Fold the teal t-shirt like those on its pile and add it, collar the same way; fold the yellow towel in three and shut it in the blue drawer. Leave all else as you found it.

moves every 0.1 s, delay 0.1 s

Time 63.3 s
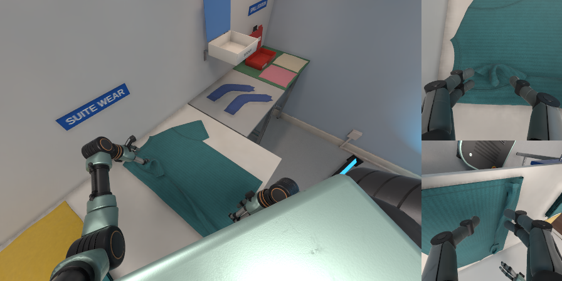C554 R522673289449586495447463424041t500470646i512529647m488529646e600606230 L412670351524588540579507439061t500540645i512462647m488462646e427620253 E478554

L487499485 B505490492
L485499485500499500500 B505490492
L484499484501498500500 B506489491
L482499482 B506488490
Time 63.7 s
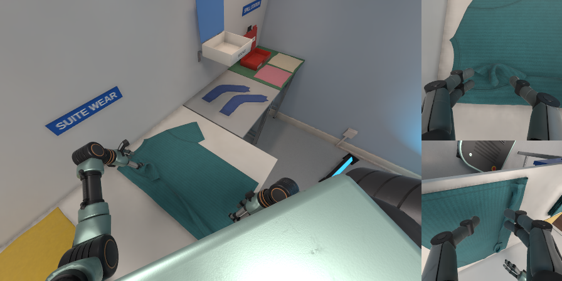C554 R522673289449586495447463424041t500470646i512529647m488529646e600606230 L406670345523588541580507440061t500540645i512462647m488462646e423622248 E478554

L481499481500498500500 B507487490
L482499480500498499500 B507487489
L482499479500497499500 B507486489
L481500479 B507485489
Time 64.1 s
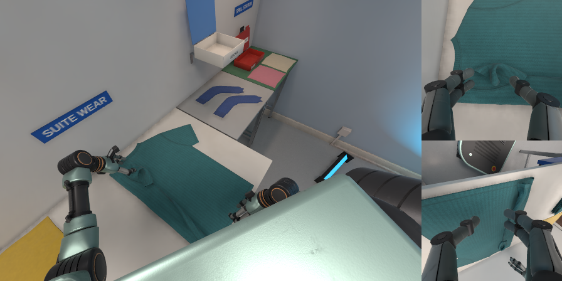C554 R522673289449586495447463424041t500470646i512529647m488529646e600606231 L398670337522588542582507443061t500540645i512462647m488462646e417624240 E478554

L480499478500498500500 B507485488
L479499477500497500500 B507485487
L481499477 B507485488
L481499477500498500500 B508485488
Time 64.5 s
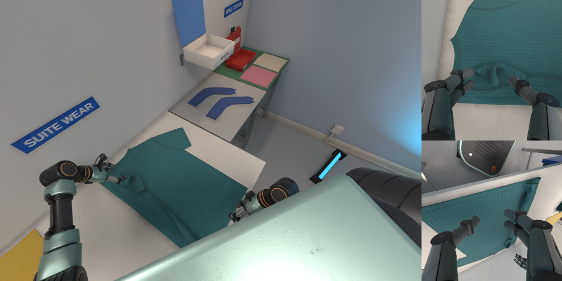C554 R522673289449586495447463424041t500470646i512529647m488529646e601606231 L388670327520588543584506447061t500540645i512462647m488462646e409624230 E478554

L481499477500497500500 B508486488
L481499477 B507485488
L482500477500498500500 B507485489
L484499478500498500500 B507486489
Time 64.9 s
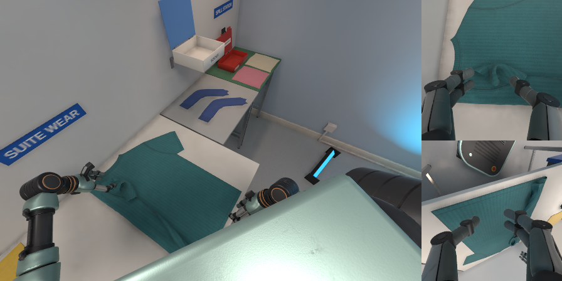C554 R522673289449586495447463424041t500470646i512529647m488529646e600606231 L381670318519588543586506449061t500540645i512462647m488462646e403622221 E478554

L484499478500498500500 B507487489
L484500479500498500500 B506487490
L485499481500498500500 B506488491
L486499481500498500500 B505489491
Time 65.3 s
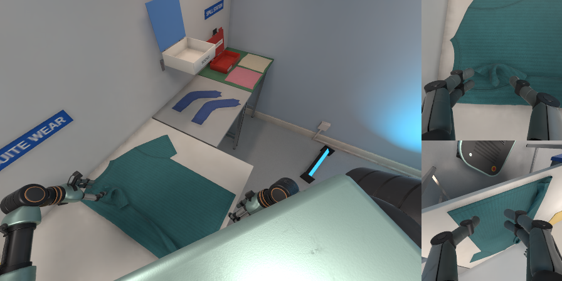C554 R522673289449586495447463424041t500470646i512529647m488529646e600606230 L373670310518588544587506452061t500540645i512462647m488462646e396619212 E478554

L488499483 B505490491
L490499485500499500500 B504491492
L491499486500498500500 B504492494
L493499489 B504493495
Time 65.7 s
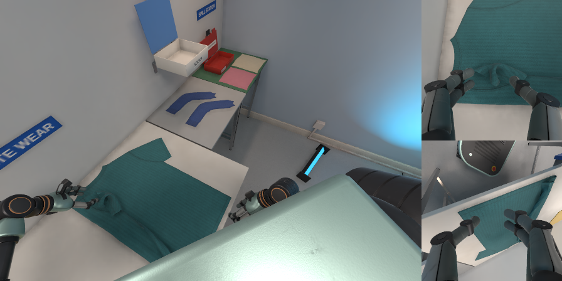C554 R522673289449586495447463424041t500470646i512529647m488529646e600606231 L367670302517588544589506454061t500540645i512462647m488462646e391614204 E478554

L493499490 B503494495
L495499492 B502495496
L497499494500499500500 B502497497
L498499495
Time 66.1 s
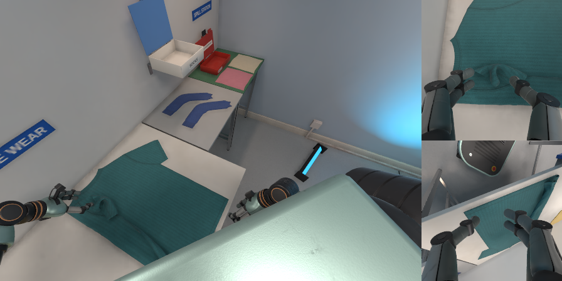C554 R522673289449586495447463424041t500470646i512529647m488529646e600606230 L365670299516588544589506455061t500540645i512462647m488462646e389612201 E478554

hold
hold
hold
hold
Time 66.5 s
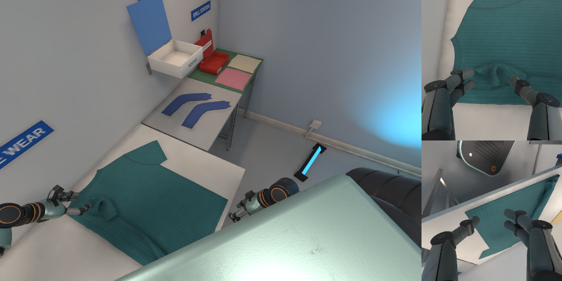C554 R522673289449586495447464424041t500470646i512529647m488529646e600606231 L364670298516588544589506456061t500540645i512462647m488462646e388611200 E478554

hold
R498503503502499500500 L500502498t500497500i500502500m500502500
R495507506504498500500t500499500 L498505495t500488499i500509499m500509499
R492510507505498500500 L497508492501500499500t500495500i500505500m500505500
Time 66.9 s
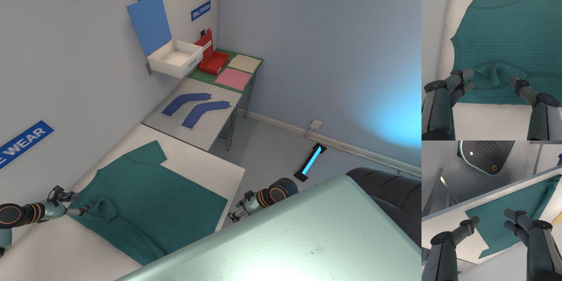C554 R521674290449586496447465423042t500470646i512529647m488529646e598607230 L364671297516588544589506456059t500539645i512462647m488462646e388611200 E478554

R490512509506497499500 L496510491t500495500i500505500m500505500
R490513511507496499500 L496511491t500500501i500501501m500501501
R489515513508496499500i500501500 L496512490501500499500t500492499i500506499m500506499
R488515513508497499500 L496512490t500498500i500503500m500503500
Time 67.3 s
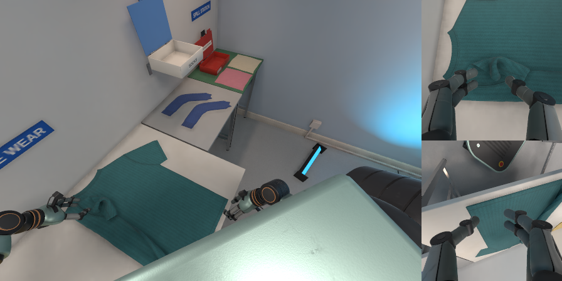C554 R517681296450586503451474416042t500470646i512529647m488529646e584615226 L362676293517587546589505456046t500531645i512469647m488469646e388610198 E478554

R488515513508497499500 L496513489t500496500i500505500m500505500
R489514512508496500500 L496512490501500500500t500497501i500504501m500504501
R491513511507497500500m500501500 L497510491t500492500i500508500m500508500
R493511508506498499500 L498508493t500496500i500505500m500504500
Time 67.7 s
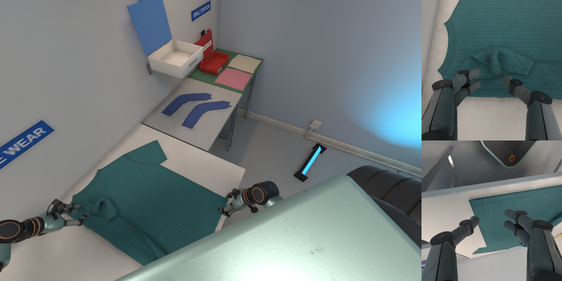C554 R512687301450586509456483412043t500469646i512530647m488529646e576618225 L360681289518587546590505456037t500527645i512473647m488473647e389610196 E478554

R494508506504498499500 L499505495t500495500i500505500m500505500
R497504503502499500500 L500502497501500499500t500498500i500502500m500501500
Lt500489497i500508498m500508498
L500499499500500500500t500498500i500502500m500503500
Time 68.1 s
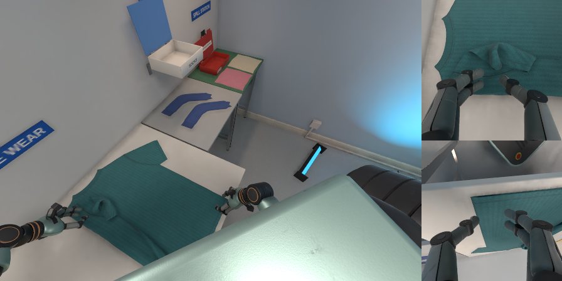C554 R510690303450586512457488410043t500469646i512530647m488530646e570620225 L359684288519586547590505456026t500521645i512479647m488478646e389610196 E478554

Lt500492497i500507498m500507498
L501499500t500504502i500499501m500499501
hold
R502499500
